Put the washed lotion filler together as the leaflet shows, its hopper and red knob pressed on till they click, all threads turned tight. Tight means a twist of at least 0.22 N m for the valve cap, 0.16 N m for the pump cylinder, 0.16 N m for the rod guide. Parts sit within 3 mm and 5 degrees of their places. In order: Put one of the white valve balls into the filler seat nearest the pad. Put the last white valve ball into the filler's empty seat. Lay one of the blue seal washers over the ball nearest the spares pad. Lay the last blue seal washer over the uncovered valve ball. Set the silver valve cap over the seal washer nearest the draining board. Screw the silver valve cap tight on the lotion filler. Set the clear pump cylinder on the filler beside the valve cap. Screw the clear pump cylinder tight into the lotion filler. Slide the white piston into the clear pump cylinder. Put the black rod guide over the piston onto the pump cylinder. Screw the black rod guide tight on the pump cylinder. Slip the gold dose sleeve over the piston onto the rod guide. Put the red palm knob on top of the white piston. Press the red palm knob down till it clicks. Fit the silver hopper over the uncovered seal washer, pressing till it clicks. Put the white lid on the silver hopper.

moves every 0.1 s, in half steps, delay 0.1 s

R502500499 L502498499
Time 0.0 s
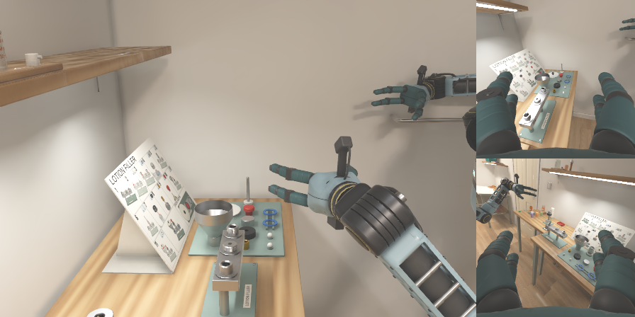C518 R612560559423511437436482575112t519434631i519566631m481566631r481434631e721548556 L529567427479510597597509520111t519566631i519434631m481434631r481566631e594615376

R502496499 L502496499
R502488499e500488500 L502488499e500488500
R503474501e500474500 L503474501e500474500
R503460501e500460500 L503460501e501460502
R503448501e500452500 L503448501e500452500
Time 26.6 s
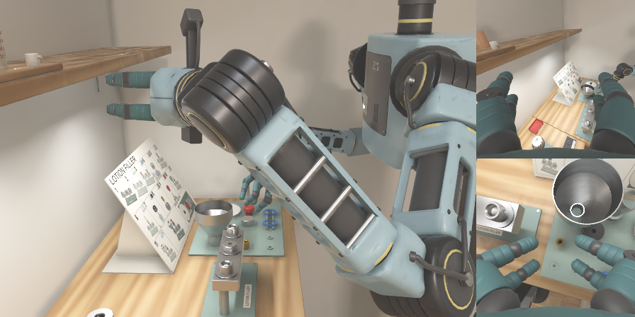C518 R504622524455588486484507598039t519474611i519529614m481528613r481472613e601583554 L474522392458510590591509541111t519566631i519434631m481434631r481566631e549571357

R550542607508512465500i500498498m500498498r500502498
R549544605508512465500t500502499i500498500m500498499r500502499
R547546602508514465500t500501500i500499499m500499499r500501499
R540560587509514464500t500502499i500497499m500497499r500503499
R530572567510512466500t500499500i500500499m500500499r500500499e466500517
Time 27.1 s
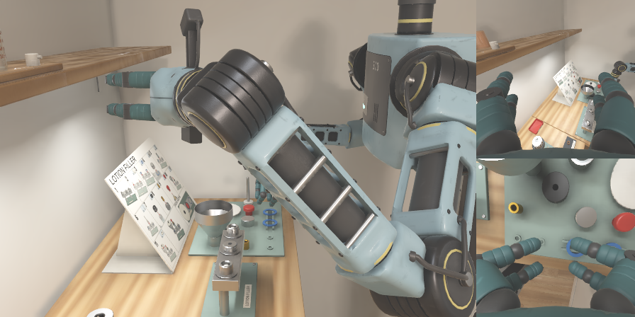C518 R515632548480598493494506600032t519476609i519525610m481525610r481475609e602578560 L474522392458510590591509541111t519566631i519434631m481434631r481566631e549571357

R519570540508510471500t500499500r500499500
R510558520507508479500i500501500r500499500
R505534506
hold
hold
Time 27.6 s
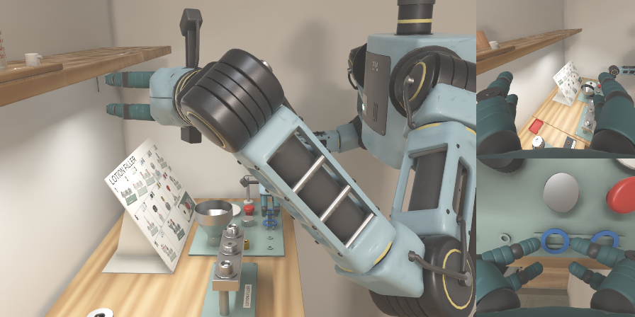C518 R519645558499600499502501600033t519476609i519524609m481525609r481476609e595580562 L474522392458511590591509541111t519566631i519434631m481434631r481566631e549571357

R502500499500500500500
hold
hold
hold
hold
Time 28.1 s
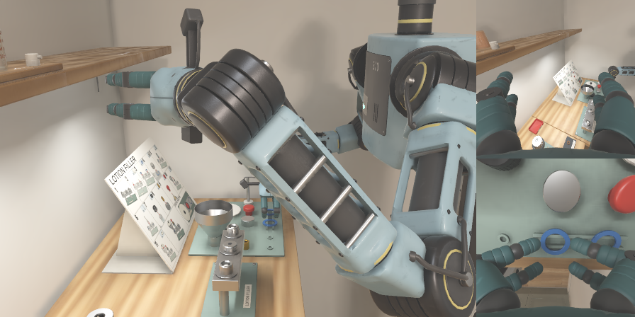C518 R519646557500600500503500600033t519476609i519524609m481525609r481476609e595580561 L474522392458510590591509541111t519566631i519434631m481434631r481566631e549571357

R503516501
R504532500
R504538498
R502534499
R502522499
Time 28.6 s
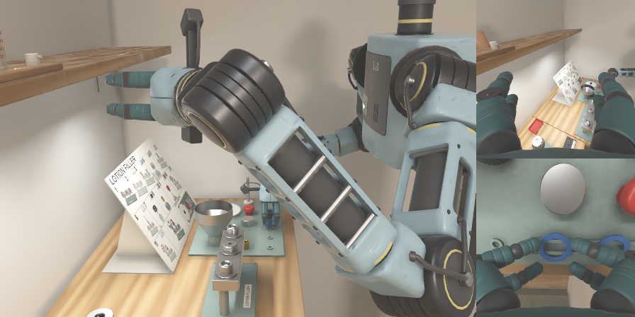C518 R520652557500600500503500600033t519476609i519524609m481525609r481476609e594581560 L474522392458510590591509541111t519566631i519434631m481434631r481566631e549571357

hold
hold
hold
Rt500505500i500495500m500495500r500505500
hold
Rt500505500i500495500m500495500r500505500
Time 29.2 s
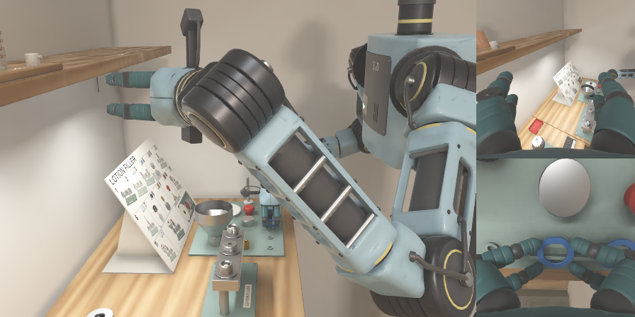C518 R520654557500600500503500600031t519477609i519523609m481524609r481477609e594582560 L474522392458510590591509541111t519566631i519434631m481434631r481566631e549571357

Rt500504500i500495500m500495500r500505500
Rt500502498i500498498m500497498r500502498
Rt500503498i500495497m500494496r500505497
Rt500503497i500494496r500505496
Rm500493495r500506496
Ri500495497m500494496r500506497
